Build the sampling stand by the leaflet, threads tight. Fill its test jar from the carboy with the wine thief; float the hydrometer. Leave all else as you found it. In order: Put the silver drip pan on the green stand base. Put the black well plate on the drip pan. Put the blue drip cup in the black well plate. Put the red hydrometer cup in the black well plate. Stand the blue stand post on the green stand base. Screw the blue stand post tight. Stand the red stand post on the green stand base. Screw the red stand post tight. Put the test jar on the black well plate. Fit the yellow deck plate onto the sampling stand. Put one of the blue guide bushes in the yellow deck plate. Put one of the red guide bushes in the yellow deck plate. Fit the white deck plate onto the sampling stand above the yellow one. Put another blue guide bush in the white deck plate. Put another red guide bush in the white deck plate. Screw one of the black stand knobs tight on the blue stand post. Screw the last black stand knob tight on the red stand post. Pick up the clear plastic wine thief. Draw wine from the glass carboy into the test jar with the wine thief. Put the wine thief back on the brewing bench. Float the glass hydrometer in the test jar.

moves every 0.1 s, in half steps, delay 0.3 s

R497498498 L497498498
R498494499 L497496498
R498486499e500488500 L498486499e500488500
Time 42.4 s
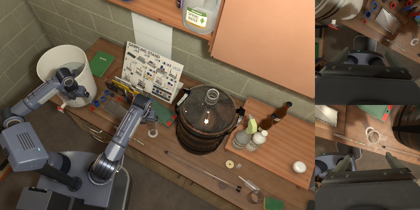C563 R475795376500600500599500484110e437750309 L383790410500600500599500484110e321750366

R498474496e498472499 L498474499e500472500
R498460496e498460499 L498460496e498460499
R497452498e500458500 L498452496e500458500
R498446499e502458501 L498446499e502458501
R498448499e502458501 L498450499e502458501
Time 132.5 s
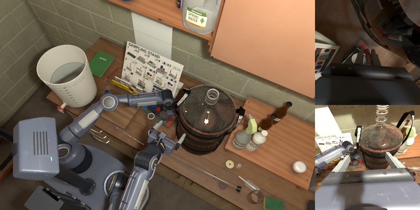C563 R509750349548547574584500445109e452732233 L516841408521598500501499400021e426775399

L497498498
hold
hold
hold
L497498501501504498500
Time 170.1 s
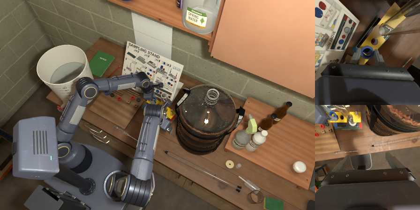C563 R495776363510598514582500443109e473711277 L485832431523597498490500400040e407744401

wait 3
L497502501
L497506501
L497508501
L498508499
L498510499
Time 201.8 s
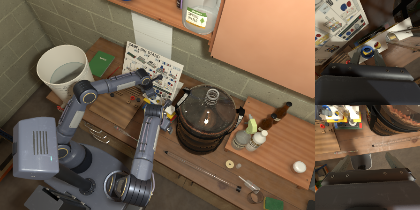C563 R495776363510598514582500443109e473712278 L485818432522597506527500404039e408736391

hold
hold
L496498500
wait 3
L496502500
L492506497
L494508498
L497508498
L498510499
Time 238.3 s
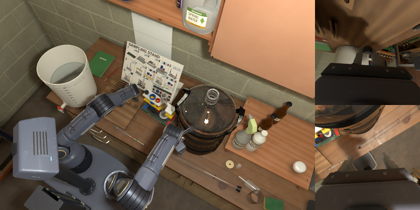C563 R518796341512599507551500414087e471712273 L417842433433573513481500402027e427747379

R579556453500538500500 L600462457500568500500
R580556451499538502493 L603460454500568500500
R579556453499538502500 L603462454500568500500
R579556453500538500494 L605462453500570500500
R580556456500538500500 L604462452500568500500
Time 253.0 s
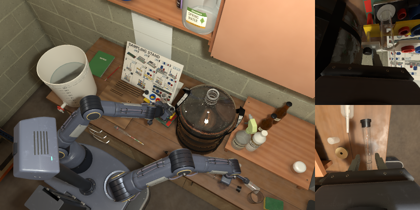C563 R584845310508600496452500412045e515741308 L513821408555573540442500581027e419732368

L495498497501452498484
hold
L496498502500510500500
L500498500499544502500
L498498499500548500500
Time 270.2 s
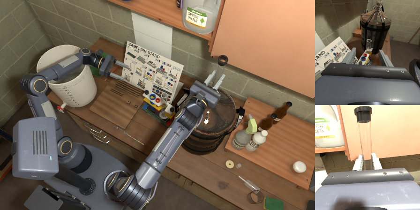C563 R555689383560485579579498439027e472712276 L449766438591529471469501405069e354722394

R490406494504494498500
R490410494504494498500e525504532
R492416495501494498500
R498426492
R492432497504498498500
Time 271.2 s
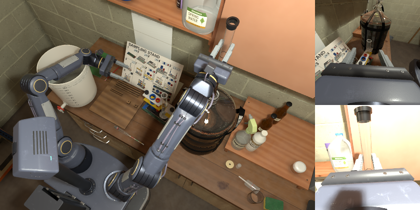C563 R551647381553484583584497446027e482713293 L449766438591529471469501405069e354722394

R472464477507496493500
R472470485509494494500
R472480496513490499500
R473510523520484510500
R478544545524482522500
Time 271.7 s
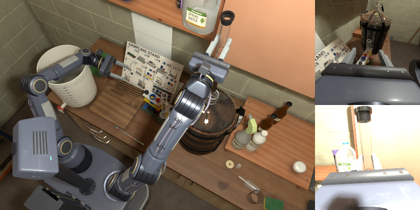C563 R545637376549476584585495448027e482713295 L449766438591529471469501405069e354722394

R490580546516488527500
R498604537505494527500
R503616528500498526500
R505620527497498527500
R505616527497498527500
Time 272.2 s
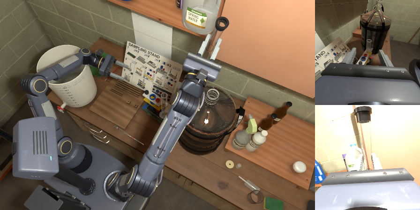C563 R541648385544469584590517460027e478712286 L449766438591529471469501405069e354722394

R506618528495498527500
R505616529495498527500
R505616529496500526500
R503596521494500520500
R501578513495500516500
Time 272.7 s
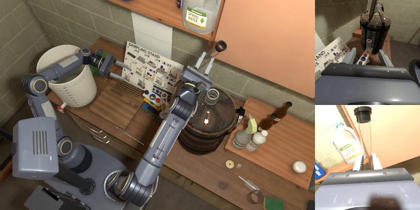C563 R542681393548483586584538461027e474712279 L449766438591529471469501405069e354722394

R500554504496502510500
R499530502
R499518497499502502500e494496506
R498510496e492496505
R495508497e493498503
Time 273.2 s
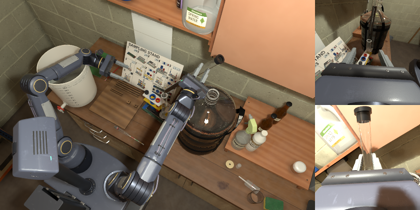C563 R543703398551493586577548459027e474712280 L449766438591529471469501405069e354722394

Re498498503
R499500497501500503500
hold
R498498499
hold
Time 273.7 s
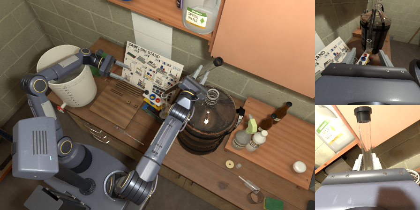C563 R543705398551493586577548458027e474711280 L449766438591529471469501405069e354722394

hold
L499498497
hold
hold
hold
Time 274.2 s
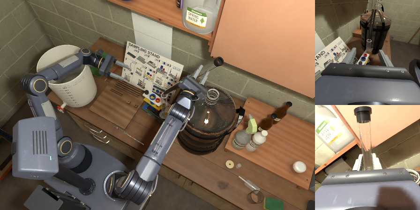C563 R543706398551494586577549458027e474711280 L449766438591529471469501405069e354722394

hold
hold
hold
hold
hold
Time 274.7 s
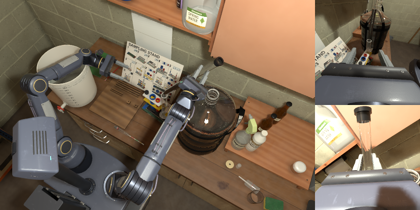C563 R543706398551494586577549458027e474711280 L450766438591529471469501405069e354722394

hold
hold
hold
hold
hold
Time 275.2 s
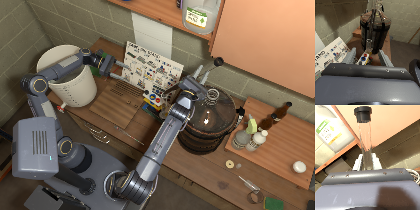C563 R543706398551494586577549458027e474711280 L450766438591529471469501405069e354722394

hold
hold
R495504497
R492510497
R492516497
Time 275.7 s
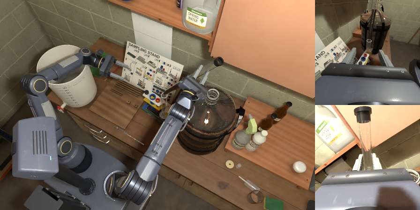C563 R543706398551494586577549458027e474711280 L450766438591529471469501405069e354722394

R492518497
R491512499
R491508499
R494504498500502500500
R496504500
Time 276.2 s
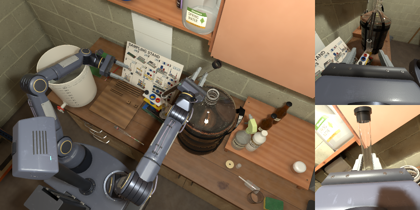C563 R542710398551493586577549458027e473711279 L450766438591529471469501405069e354722394

R494504501
R493504500
R494504498
R496504500
R496504500
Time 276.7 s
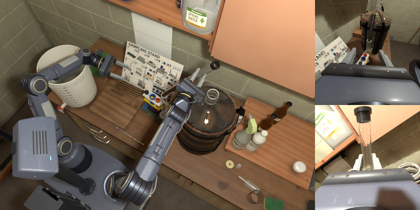C563 R541711399552493585576548457027e473711279 L450766438591529471469501405069e354722394

R494504498
R494502498
R496500500
hold
hold
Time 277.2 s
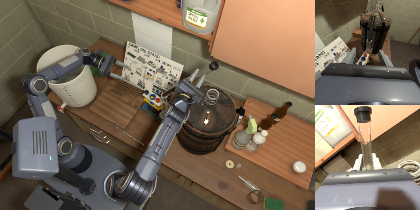C563 R540713399552493585576548457027e473711279 L450766438591529471469501405069e354722394

R498498496
hold
hold
hold
hold
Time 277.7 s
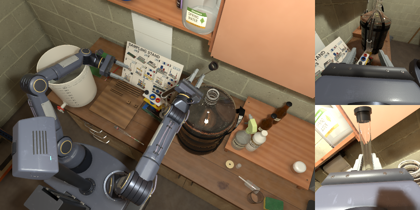C563 R540714399552494585576548457027e473711280 L450766438591529471469501405069e354722394

hold
hold
hold
hold
hold
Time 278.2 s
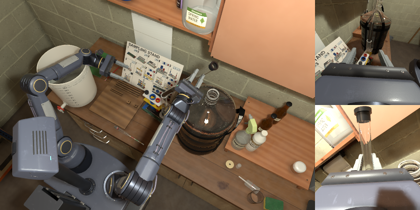C563 R540713399552493585576548457027e473711279 L450766438591529471469501405069e354722394

hold
hold
hold
hold
hold
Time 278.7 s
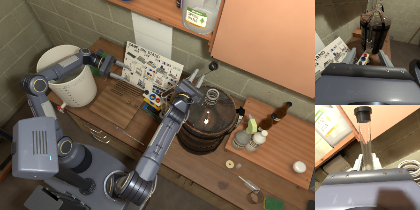C563 R540713399552493585576548457027e473711280 L450766438591529471469501405069e354722394

hold
hold
hold
hold
hold
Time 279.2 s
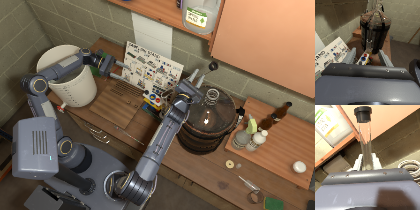C563 R540713399552493585576548457027e473711280 L450766438591529471469501405069e354722394

hold
hold
hold
hold
hold
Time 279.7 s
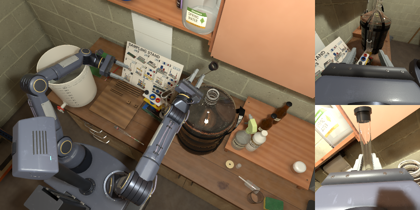C563 R540713399552493585576548457027e473711280 L450766438591529471469501405069e354722394

hold
hold
hold
hold
hold
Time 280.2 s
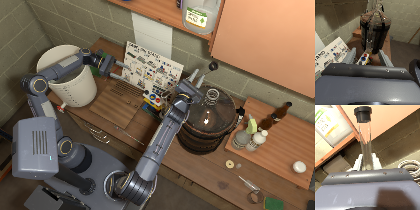C563 R540713399552493585576548457027e473711280 L450766438591529471469501405069e354722394

hold
hold
hold
hold
hold
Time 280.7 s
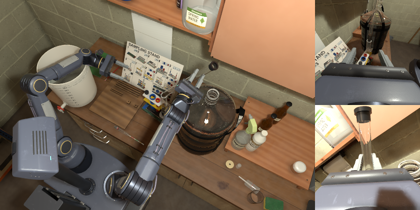C563 R540713399552493585576548457027e473711280 L450766438591529471469501405069e354722394

hold
hold
hold
hold
hold
